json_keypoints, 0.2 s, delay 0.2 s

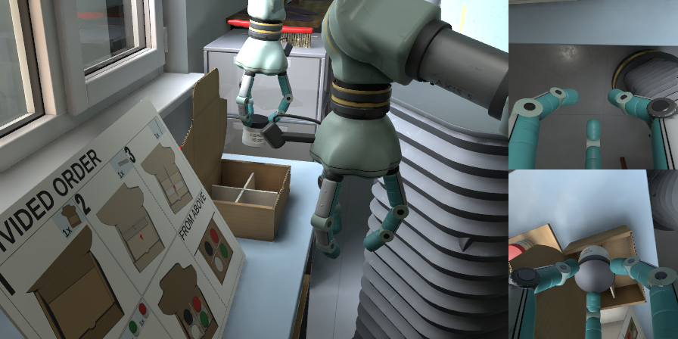R 419 -231 888, 7 -5 -100, -13 99 -6, 42, tips 0 -27 146, 26 16 146, -26 15 146. L 481 219 890, 0 0 -100, -3 -100 0, 40, tips 0 28 147, 24 -14 147, -24 -14 147. Base. Camera 768 657 1199, -33 -85 -41, -93 36 2
{"right": {"points": [410.8, -224.6, 1007.9, 422.7, -261.7, 890.2, 414.6, -199.9, 886.5], "thumb": [0.0, -27.2, 146.4], "index": [26.4, 15.6, 146.1], "middle": [-25.6, 15.2, 146.2]}, "left": {"points": [481.3, 218.3, 1010.0, 479.9, 188.8, 889.9, 482.0, 248.5, 890.1], "thumb": [0.0, 28.2, 146.6], "index": [24.1, -14.0, 146.8], "middle": [-23.9, -13.7, 146.8]}, "base": [0.0, 0.0, 0.000]}

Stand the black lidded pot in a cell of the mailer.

{"right": {"points": [489.8, -148.8, 981.9, 498.8, -179.3, 863.8, 500.6, -131.9, 861.2], "thumb": [0.0, -18.3, 143.0], "index": [16.2, 9.2, 142.0], "middle": [-14.7, 8.7, 142.0]}, "left": {"points": [481.0, 218.5, 1010.2, 479.7, 188.7, 890.2, 481.8, 248.5, 890.3], "thumb": [0.0, 28.1, 146.6], "index": [23.9, -13.9, 147.1], "middle": [-24.2, -13.7, 147.0]}, "base": [-0.1, 0.0, 0.000]}
